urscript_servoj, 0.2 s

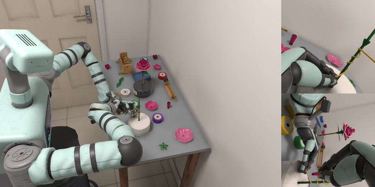R joints 102 31 -90 122 44 -76 79, 431 109 953, 58 3 -81, 29 92 25, 0, tips 12 38 103, 18 41 105, 3 39 105. L joints 73 72 -108 114 92 49 41, 486 149 877, 18 -97 -19, -98 -18 0, 0, tips 12 -39 105, 18 -43 106, 4 -37 105. Torso joints 211. Base. Camera 329 -649 1754, 17 73 -67, 97 -22 1
servoj([1.7741, 0.5369, -1.5677, 2.1292, 0.7596, -1.3351, 1.3805]) # right
rq_move(255) # right
set_thumb([0.012, 0.038, 0.103]) # right
set_index([0.018, 0.041, 0.105]) # right
set_middle([0.003, 0.039, 0.105]) # right
servoj([1.2701, 1.2630, -1.8900, 1.9979, 1.6092, 0.8617, 0.7127]) # left
rq_move(255) # left
set_thumb([0.012, -0.039, 0.105]) # left
set_index([0.018, -0.043, 0.106]) # left
set_middle([0.004, -0.037, 0.105]) # left
set_torso([0.211])
set_base([0.000, 0.000, 0.0000])

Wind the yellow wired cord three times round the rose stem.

servoj([1.7236, 0.5784, -1.5552, 2.1621, 0.6911, -1.3203, 1.4136]) # right
set_thumb([0.014, 0.045, 0.100]) # right
set_index([0.017, 0.033, 0.102]) # right
set_middle([0.004, 0.037, 0.103]) # right
servoj([1.2709, 1.2625, -1.8899, 1.9991, 1.6121, 0.8611, 0.7102]) # left
set_thumb([0.014, -0.050, 0.101]) # left
set_index([0.017, -0.032, 0.102]) # left
set_middle([0.004, -0.034, 0.103]) # left
